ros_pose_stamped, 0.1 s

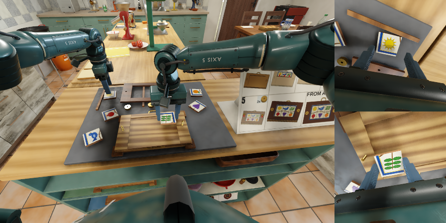R 452 24 58, 0 1 -100, -18 98 1, 55. L 626 313 61, 0 -1 -100, 95 31 0, 69. Base. Camera 112 5 404, 72 4 -69, 6 -100 0
right_pose: {position: {x: 0.4516, y: 0.0237, z: 0.0584}, orientation: {x: 0.088, y: -0.996, z: -0.004, w: 0.001}}
right_gripper: {position: 0.0549}
left_pose: {position: {x: 0.6258, y: 0.3132, z: 0.0608}, orientation: {x: 0.588, y: 0.809, z: -0.003, w: 0.004}}
left_gripper: {position: 0.0687}
base: {forward: 0.0000, left: 0.0000, turn_left: 0.000}

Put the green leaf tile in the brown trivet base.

right_pose: {position: {x: 0.4516, y: 0.0227, z: 0.0527}, orientation: {x: 0.088, y: -0.996, z: -0.004, w: 0.001}}
right_gripper: {position: 0.0450}
left_pose: {position: {x: 0.6258, y: 0.3132, z: 0.0609}, orientation: {x: 0.588, y: 0.809, z: -0.003, w: 0.004}}
base: {forward: 0.0001, left: -0.0002, turn_left: 0.000}
